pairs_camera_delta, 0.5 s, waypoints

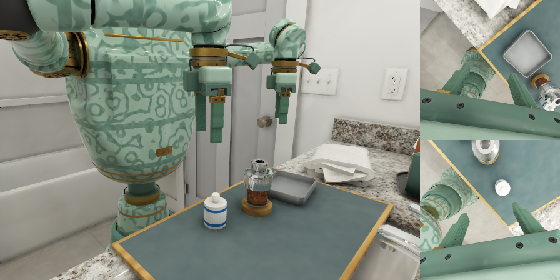R -4 -19 516, -1 96 28, 33 27 -90, 80. L 200 -66 742, 0 96 28, -11 28 -95, 70. Base. Camera 323, 1 -96 -28

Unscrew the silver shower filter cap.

R: position x=+51 y=+16 z=+17 rotation rx=-0.9 ry=+59.1 rz=+17.1 | L: position x=-5 y=+1 z=+2 rotation rx=+0.1 ry=-6.6 rz=-1.9 | base forward=+0 left=+0 turn_left=+0.0
